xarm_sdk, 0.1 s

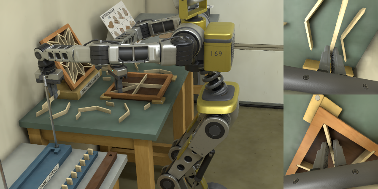R 382 44 20, 0 0 -100, 71 -71 0, 13. L 615 227 64, 0 -11 -99, 100 -1 0, 5. Base. Camera -248 1648 815, 28 -86 -43, -96 -28 -6
right.set_servo_cartesian([382.4, 43.8, 20.4, -180.0, 0.0, 45.1])
right.set_gripper_position(98)
left.set_servo_cartesian([614.9, 226.6, 64.2, -179.9, 6.1, 89.6])
left.set_gripper_position(37)
base.move(0.0, 0.0, 0.0)

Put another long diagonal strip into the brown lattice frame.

right.set_servo_cartesian([383.3, 42.7, 39.4, -180.0, -0.1, 44.8])
left.set_servo_cartesian([596.1, 224.0, 64.2, -179.9, 6.1, 90.3])
left.set_gripper_position(0)
base.move(-0.1, 0.0, 0.0)
